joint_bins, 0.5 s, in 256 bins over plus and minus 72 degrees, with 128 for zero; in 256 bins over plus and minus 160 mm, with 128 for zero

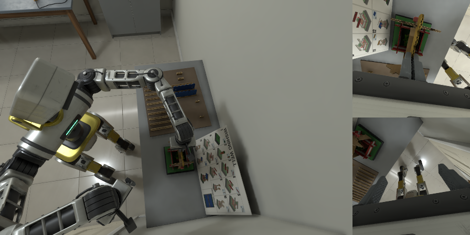R joints 132 28 -107 80 -55 101 -125, 450 -143 449, 0 0 -100, -10 -100 0, 110. L joints 97 28 -91 70 96 -89 -14, 555 149 262, 5 -8 -100, -84 -54 0, 3. Torso joints 462. Base. Camera 584 -62 1123, -13 38 -92, 91 42 4

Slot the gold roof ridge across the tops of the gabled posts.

128 128 128 128 128 128 128 255 128 128 128 127 128 128 128 42 128 128 128 128
